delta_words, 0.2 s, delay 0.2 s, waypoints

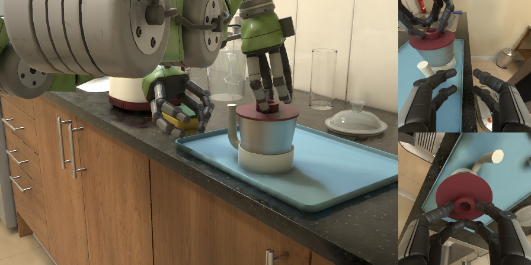R 134 206 830, 24 97 -6, 29 -2 96, 32, tips 18 -24 146, 18 24 146, -18 6 141, -18 -6 141. L -15 260 882, 49 51 -71, -83 1 -56, 29, tips 19 22 147, 18 -23 146, -18 -22 147, -18 23 146. Base. Camera 333, 0 30 95, 100 1 0

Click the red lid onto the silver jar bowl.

R left 2 down 1 near 1 tipaway 0 close 15t500520493i499471488m500492496r500508496 L right 0 tipnear 1 open 1t500500499i500500501m500500500r500499500 B500500500
